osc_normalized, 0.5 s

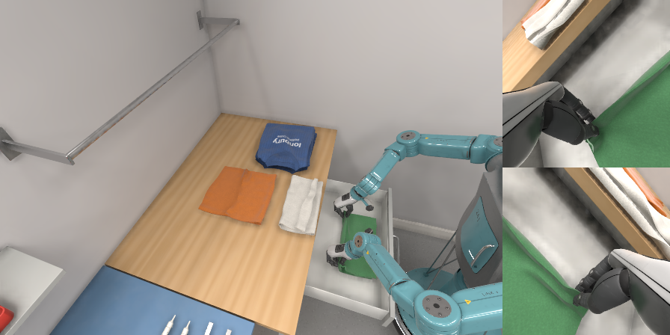R 574 -119 690, -20 -1 -98, 98 5 -20, 2, tips 15 34 125, 22 50 126, 5 51 126. L 578 123 690, -21 1 -98, -98 8 21, 1, tips 16 -36 125, 21 -53 126, 2 -52 125. Base. Camera 702 689 1730, 26 -67 -69, -95 -31 -6

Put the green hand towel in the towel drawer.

[0.065, 0.001, 0.003, 0.007, -0.084, -0.004, 0.06, -0.032, -0.374, 0.123, 0.023, 0.343, 0.093, -0.006, 0.252, 0.048, 0.064, -0.006, 0.004, -0.006, -0.085, 0.010, 0.07, -0.032, 0.390, 0.129, 0.012, -0.331, 0.086, -0.004, -0.215, 0.041, 0.000, 0.000, 0.000]
